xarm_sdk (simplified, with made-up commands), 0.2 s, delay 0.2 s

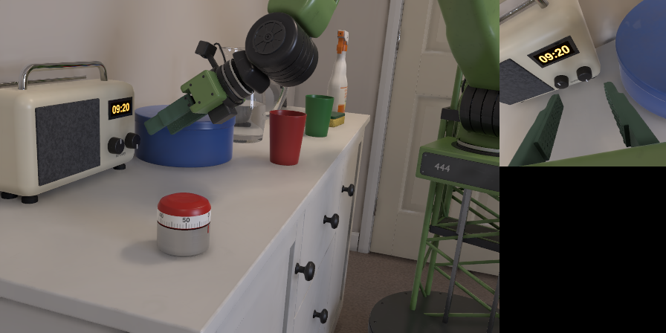R 825 -343 86, 32 -75 -58, -95 -28 -16, 58. Camera 1392 286 255, -76 -59 -26, -62 78 6
arm.set_servo_cartesian([825.4, -342.7, 86.0, -164.9, -52.9, -85.5])
arm.set_gripper_position(475)

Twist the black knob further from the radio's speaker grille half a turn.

arm.set_servo_cartesian([813.2, -302.6, 138.6, -164.3, -54.2, -86.1])
arm.set_gripper_position(579)
